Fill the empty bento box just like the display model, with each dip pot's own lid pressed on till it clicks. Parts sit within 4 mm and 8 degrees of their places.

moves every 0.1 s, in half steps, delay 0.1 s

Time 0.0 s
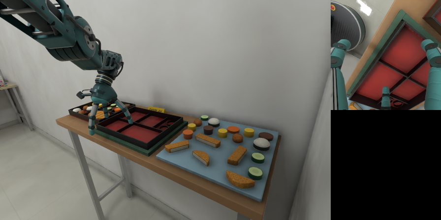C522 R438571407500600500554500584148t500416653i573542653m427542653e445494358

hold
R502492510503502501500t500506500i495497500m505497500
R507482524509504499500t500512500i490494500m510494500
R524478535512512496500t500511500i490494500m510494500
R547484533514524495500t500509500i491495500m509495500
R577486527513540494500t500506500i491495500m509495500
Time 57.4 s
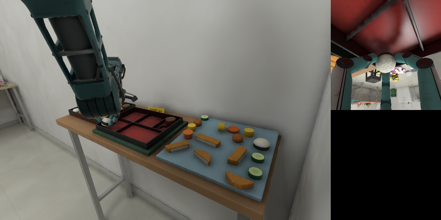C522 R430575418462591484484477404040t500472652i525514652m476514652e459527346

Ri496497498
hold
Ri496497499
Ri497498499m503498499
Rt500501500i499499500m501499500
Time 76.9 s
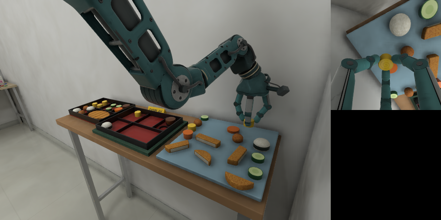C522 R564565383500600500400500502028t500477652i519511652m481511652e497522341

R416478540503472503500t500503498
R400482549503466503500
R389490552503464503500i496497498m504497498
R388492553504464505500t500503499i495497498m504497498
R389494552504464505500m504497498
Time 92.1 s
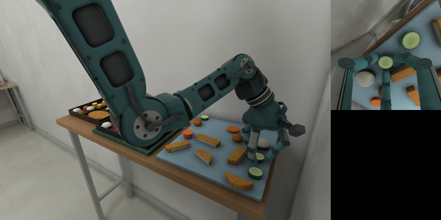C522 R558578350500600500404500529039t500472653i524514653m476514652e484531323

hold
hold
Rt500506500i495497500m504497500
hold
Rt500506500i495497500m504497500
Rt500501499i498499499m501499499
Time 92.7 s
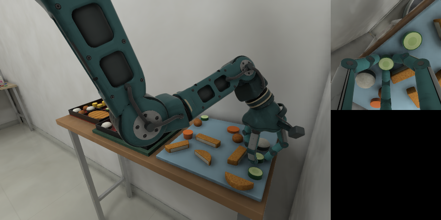C522 R558579350500600500404500529031t500477653i521512653m479512653e484531323

Rt500504498i495497497m505497498
hold
Rm504498498
Rt500503499
hold
Ri496498499
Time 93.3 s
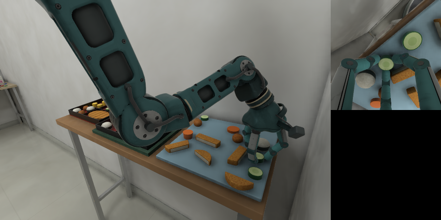C522 R558579350500600500404500529030t500477652i520512652m479512652e484531323

hold
R500484500
R500456500
R498442501
R494448505500498500500
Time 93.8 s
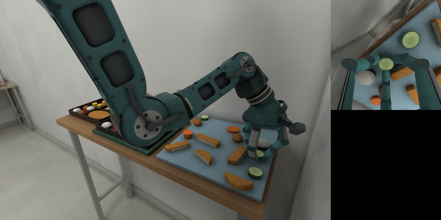C522 R558575350500600500404500529030t500477652i520512653m479512652e485530324

R479460515500492500500
R459466532500484500500
R438474550500474500500
R418480567500466500500
R404486576500462503500
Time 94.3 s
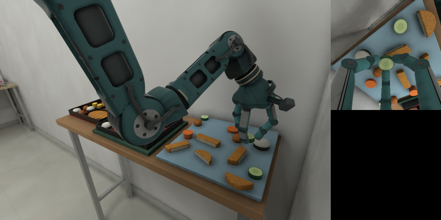C522 R551564357501600500402501518030t500477652i520512653m479512652e482531325

R401490581500460503500
R403494580501460502500
R403498580500460500500
R403500580500460500500
R401500581501458502500
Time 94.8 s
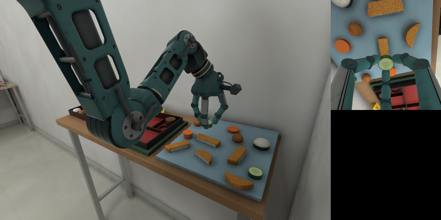C522 R523562379501600499402501480030t500477652i520512653m479512652e472532326

R401502581501458502500
R401504581501460502500
R403508580500460503500
R403510580500460503500
R404512582501460502500
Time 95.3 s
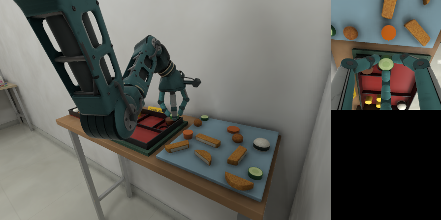C522 R500563397501600499414501449030t500477652i520512653m479512652e469532330

R403514580501460502500
R410518574501464502500
R426520561501470502500
R450524543501478502500
R471528525501488502500
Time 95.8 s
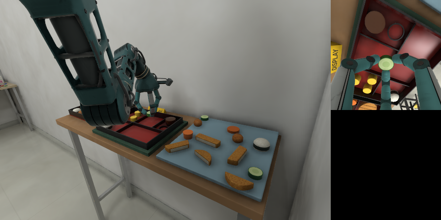C522 R477567417501600499435500424030t500477652i520512653m479512652e465529340

R488536510501494502500
R497546503
R502548499
R502538499
R500522500
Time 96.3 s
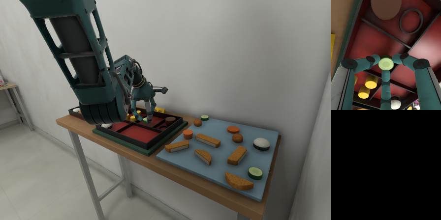C522 R473577420500600500440500420030t500477652i520512653m479512652e464529341

R500508500
hold
hold
Rt500502499i498499499m501499499
R500500500t500501500i499500500m501500500
Rt500499500i501501500m499500500
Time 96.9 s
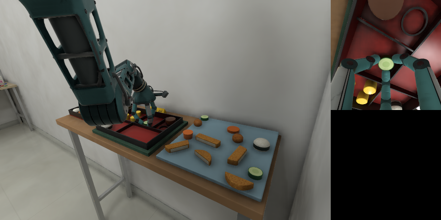C522 R473580420500600500440500420030t500477652i520512653m479512652e464529340

Rt500498500i502501500m499501500
Rt500497500i502501500m498501500
Rt500497500i502501500m497501500
Rt500497500i502501500m498501500
hold
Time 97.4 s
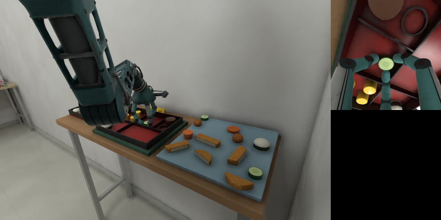C522 R473580420500600500440500420036t500474653i523513653m477513652e464529340

R500484500
R500456500
R500442500501502502500
R502448499503506503500
R509462495506520513500
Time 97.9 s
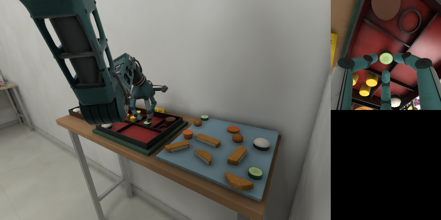C522 R473571420500600501439500421039t500472652i524514653m476514652e464529341

R516470491514538525500
R527478485522560539500
R534482481529578549500
R543484479532588557500
R548482480534592555500
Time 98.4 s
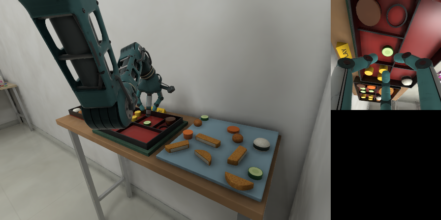C522 R477565418478595520414491450039t500472652i524514653m476514652e467530336

R553480479535594554500
R557478478535594554500
R563478475537594553500
R570478472536594551500
R575480465536596551500
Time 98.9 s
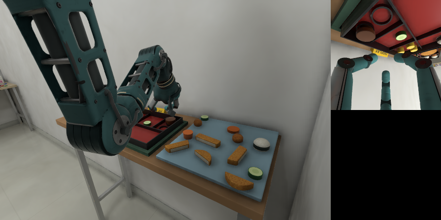C522 R491559414475567570415451517039t500472652i524514653m476514652e467533319

R577480458536596548500
R578484450536596548500
R580486443536598548500
R579490435537598547500
R575492428537598547500
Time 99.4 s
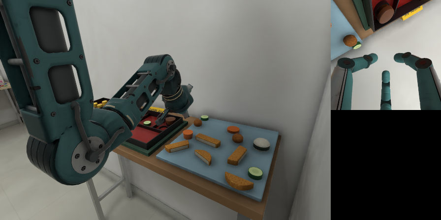C522 R512553402524539589477413544039t500472652i524514653m476514652e460533305

R572498421539598549500
R568500416539596549500
R561506411537596547500
R553510408539598546500
R543514406539598546500
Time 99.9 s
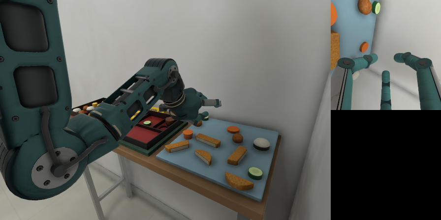C522 R532553381575535556541409503039t500472652i524514653m476514652e454532300

R535516405540598547500
R527518406540596547500
R520520409540596547500
R510524413540596547500
R504524418542596546500
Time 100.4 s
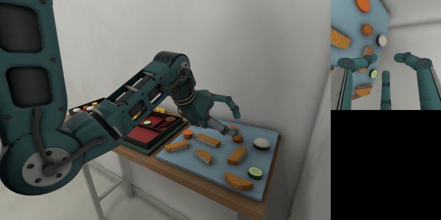C522 R541558355580560501546441433039t500472652i524514653m476514652e453532303

R496524424543596547500
R491522431545594546500
R488522439545594546500
R486520446546592548500
R487518456545584543500
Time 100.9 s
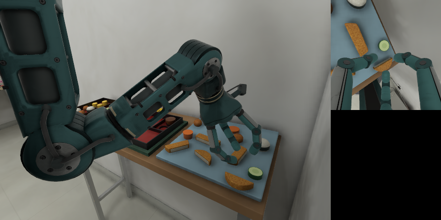C522 R538565335536591480487484402039t500472652i524514653m476514652e457533310

R488518468538572536500
R492520481528552526500
R495520488516532515500
R498516494506514508500
hold
